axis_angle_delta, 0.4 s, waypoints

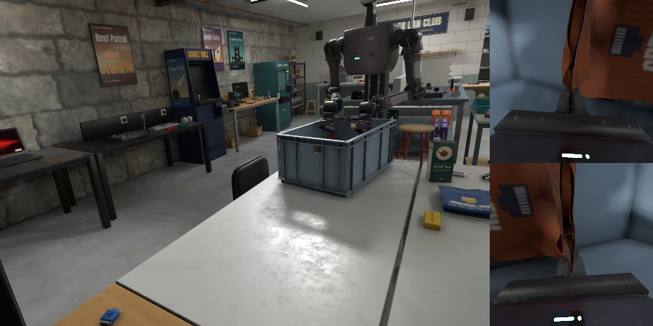R 449 -100 160, 33 -2 -94, 94 -5 33, 6. L 459 116 159, 32 -2 -95, -94 4 -32, 8. Base. Camera 2002 687 589, -70 -65 -30, -66 75 -8

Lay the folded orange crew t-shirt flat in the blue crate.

right position: 5.6 -0.3 -6.3; rotation: 0.05 1.00 0.03 3.8; gripper: 0.5
left position: 5.4 -0.2 -6.1; rotation: 0.09 1.00 0.01 3.4; gripper: 0.8
